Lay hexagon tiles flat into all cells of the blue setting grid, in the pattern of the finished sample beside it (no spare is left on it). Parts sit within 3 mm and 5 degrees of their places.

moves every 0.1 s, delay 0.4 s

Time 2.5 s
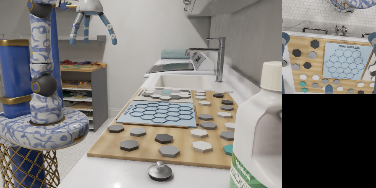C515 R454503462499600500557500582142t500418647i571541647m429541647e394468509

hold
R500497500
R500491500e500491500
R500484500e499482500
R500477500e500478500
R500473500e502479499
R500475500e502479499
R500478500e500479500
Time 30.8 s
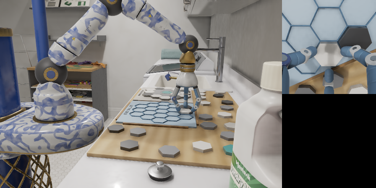C515 R543569480500600500594500535051t500467647i528517647m471517647e471467479

hold
R500496500
R500491499
R500486494500497500500
R500483486500494500500
R499487473500491500500e496495490
R499493460499490500500
R499497451499490500500
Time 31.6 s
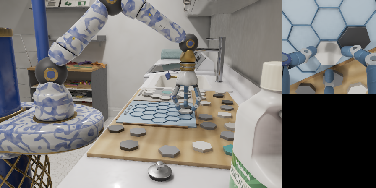C515 R543567479500600500594500535050t500467647i529517647m471517647e470466478

R499499446500489500500
R499500444500489500500
R499500443499490500500
R499500444499490500500
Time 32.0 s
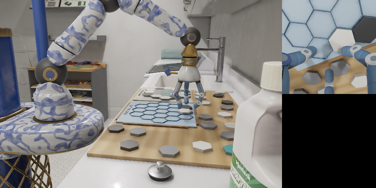C515 R543562466500600500588500547050t500467647i529517647m472517647e469464471

R498500444500490500500
R499502444500490500500
R499506445499490500500
R499509449499489500500
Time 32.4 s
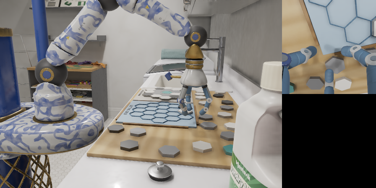C515 R542562442500600500580500561050t500467647i529517647m472517647e471465460

R499510455499490500500
R499511468499492500500
R499510481499494500500
R500506491
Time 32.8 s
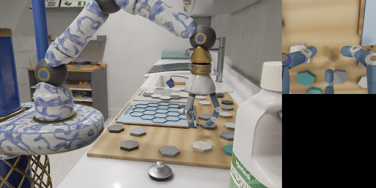C515 R541564418500600500569500572050t500467647i529517647m472517647e473470448

R500501498500499499500
hold
R499500501500500500500
R500500500
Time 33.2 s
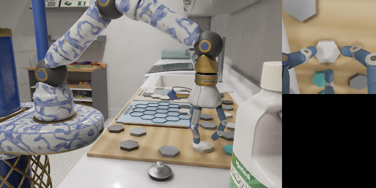C515 R541568405499600500560500580050t500467647i529517647m472517647e475473442

hold
R500502500
R500506500500501500500
R500509500
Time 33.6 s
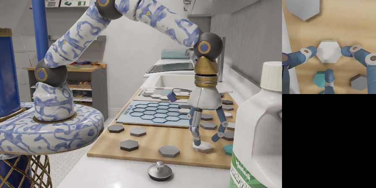C515 R541568405500600500560500580050t500467647i529517647m472517647e475473442

R500509500e505503503
R500507500t500506500i495497500m504497500
R500505501
Rt500506500i495497500m504497500
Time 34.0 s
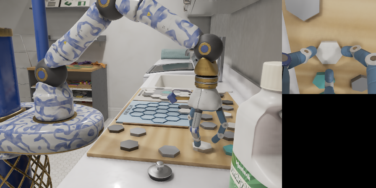C515 R541570405500600500561500579050t500467647i529517647m472517647e476474442

Rt500505498i494496498m505497498
Rt500507497i492495497m508495497
R500501500
R500500500i493495497m507496498
